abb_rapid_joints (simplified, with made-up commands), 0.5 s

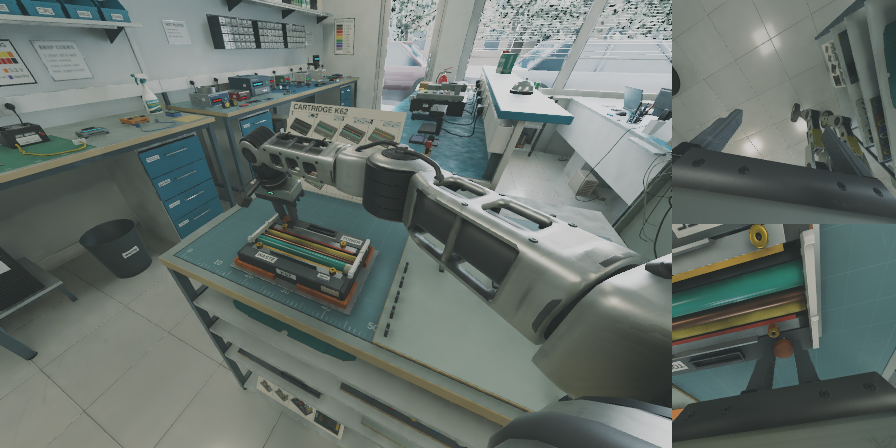R joints 87 6 -87 38 71 -87 -98, 637 -141 68, 16 -20 -97, 77 64 0, 26. L joints 2 112 10 113 115 -92 25, 334 390 220, 0 0 -100, 0 -100 0, 110. Torso joints 421. Base. Head -25 37. Camera 119 -37 428, 72 -34 -60, -42 -91 0
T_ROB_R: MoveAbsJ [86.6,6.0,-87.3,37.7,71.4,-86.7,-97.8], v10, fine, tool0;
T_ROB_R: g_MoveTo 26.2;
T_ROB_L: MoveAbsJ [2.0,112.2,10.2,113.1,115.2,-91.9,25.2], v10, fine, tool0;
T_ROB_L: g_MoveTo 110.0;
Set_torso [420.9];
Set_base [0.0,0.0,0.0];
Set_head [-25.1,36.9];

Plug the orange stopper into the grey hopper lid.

T_ROB_R: MoveAbsJ [85.6,5.4,-87.4,36.1,70.9,-85.5,-98.4], v20, fine, tool0;
T_ROB_R: g_MoveTo 1.5;
T_ROB_L: MoveAbsJ [1.4,112.5,10.5,112.9,115.3,-91.7,25.1], v10, fine, tool0;
